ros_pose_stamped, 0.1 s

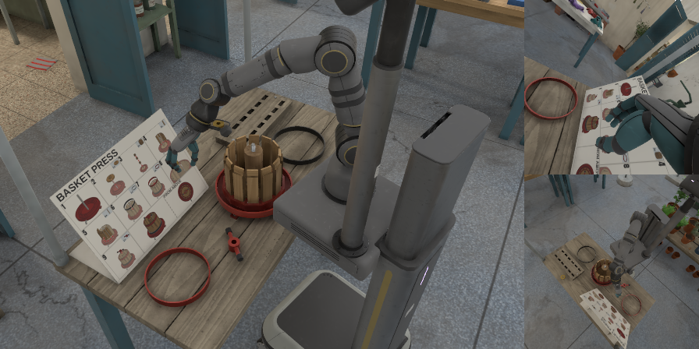R 378 305 253, 0 0 -100, 32 95 0, 28, tips 12 20 105, 18 60 105, 4 60 106. Base. Camera -390 820 1108, 49 -52 -70, -73 -69 0
pose: {position: {x: 0.3781, y: 0.3046, z: 0.2528}, orientation: {x: -0.161, y: -0.987, z: -0.001, w: 0.000}}
gripper: {position: 0.0277}
thumb: {thumb_x: 0.0122, thumb_y: 0.0196, thumb_z: 0.1048}
index: {index_x: 0.0176, index_y: 0.0599, index_z: 0.1053}
middle: {middle_x: 0.0038, middle_y: 0.0598, middle_z: 0.1055}
base: {forward: 0.0000, left: 0.0000, turn_left: 0.000}

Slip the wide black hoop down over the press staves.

pose: {position: {x: 0.3849, y: 0.2932, z: 0.2473}, orientation: {x: -0.161, y: -0.987, z: 0.003, w: 0.003}}
gripper: {position: 0.0278}
thumb: {thumb_x: 0.0125, thumb_y: 0.0197, thumb_z: 0.1049}
index: {index_x: 0.0176, index_y: 0.0596, index_z: 0.1061}
